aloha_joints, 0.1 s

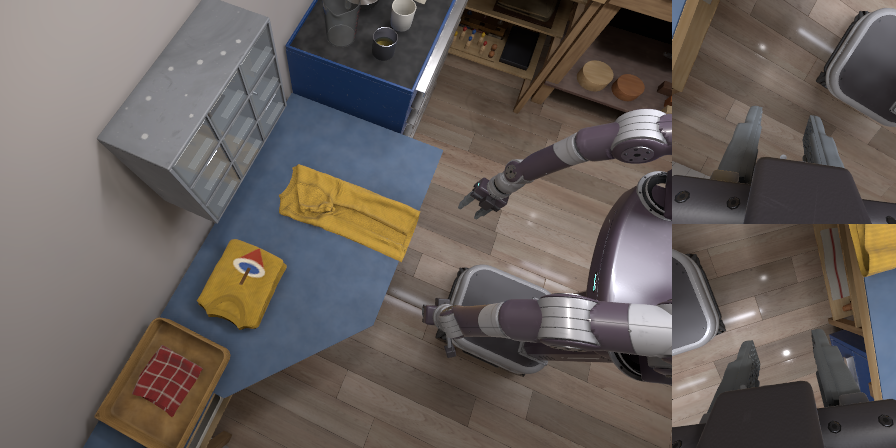R joints -4 18 96 44 61 14 -141, 419 -116 848, 22 23 -95, 97 -10 21, 50. L joints 14 36 70 56 36 21 -119, 416 233 832, 6 -20 -98, -94 -34 1, 40. Torso joints 825. Base. Camera 632 458 1957, 13 -30 -94, -91 -41 0
[0.252, 0.634, 1.218, 0.980, 0.622, 0.359, -2.070, 0.43, -0.073, 0.319, 1.683, 0.774, 1.072, 0.241, -2.460, 0.53, 0.825, 0.000, 0.000, 0.000]

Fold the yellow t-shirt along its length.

[0.253, 0.625, 1.215, 0.991, 0.621, 0.360, -2.069, 0.43, -0.073, 0.308, 1.677, 0.791, 1.077, 0.240, -2.463, 0.53, 0.797, 0.000, 0.000, 0.000]
